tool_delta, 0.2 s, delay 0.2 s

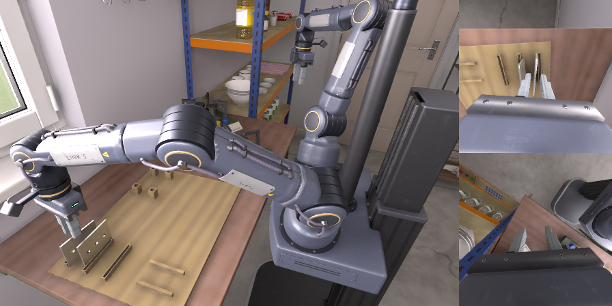R 301 368 1160, 0 100 0, 29 0 -96, 40. L -369 518 454, 0 100 0, -89 0 46, 19. Base. Camera 1482, 1 54 84, 100 -2 0

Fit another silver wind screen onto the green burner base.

R500500500 L499499538500499500500 B500500500
